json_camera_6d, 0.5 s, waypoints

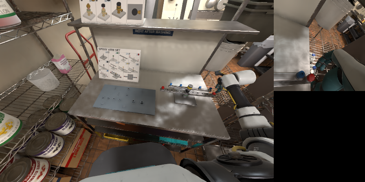R 606 -11 685, 1 66 76, 61 -60 52, 37, tips 15 20 125, 24 73 125, 6 73 126, -10 40 66, -21 39 60. Base. Camera 1525, 0 -66 -76
{"arm": {"position": [0.606, -0.011, 0.685], "rotation": [-0.793, -0.458, 0.403, 0.610, -0.601, 0.517], "gripper": 0.037, "thumb": [0.015, 0.020, 0.125], "index": [0.024, 0.073, 0.125], "middle": [0.006, 0.073, 0.126], "ring": [-0.010, 0.040, 0.066], "little": [-0.021, 0.039, 0.060]}, "base": [0.000, 0.000, 0.000]}

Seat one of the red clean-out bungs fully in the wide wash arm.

{"arm": {"position": [0.606, 0.009, 0.706], "rotation": [-0.791, -0.459, 0.405, 0.612, -0.601, 0.514], "gripper": 0.038, "thumb": [0.015, 0.020, 0.125], "index": [0.024, 0.073, 0.125], "middle": [0.006, 0.073, 0.126], "ring": [-0.010, 0.040, 0.066], "little": [-0.021, 0.039, 0.059]}, "base": [0.000, 0.000, -0.001]}
